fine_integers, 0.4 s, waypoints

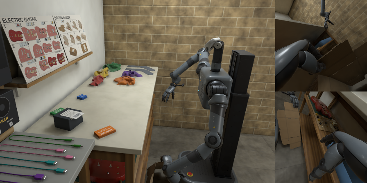R 335 -435 657, 3 5 -100, 64 76 6, 96, tips 17 -13 122, 29 106 124, 6 107 124, -18 107 121. L 352 212 432, 24 -68 -69, -16 67 -72, 0, tips 17 -38 123, 24 -51 125, 6 -52 124, -13 -51 121. Base. Camera 409 1445 1465, 12 -92 -37, -99 -14 2
33490,-43483,65708,10740,29419,927,9600,1710,-1300,12172,2904,10579,12352,560,10727,12422,-1798,10693,12103,35179,21219,43227,-3587,27222,-11532,0,1671,-3763,12329,2382,-5108,12485,560,-5215,12358,-1291,-5092,12138,0,0,0

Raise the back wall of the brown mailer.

33491,-43479,65712,10740,29419,927,9600,1747,-1284,12203,2933,10573,12394,560,10767,12428,-1822,10739,12114,35186,21206,44978,-3616,27228,-11524,7,2080,-6450,11127,2183,-3313,11665,560,-4901,12233,-1292,-4517,11869,-6,0,-2
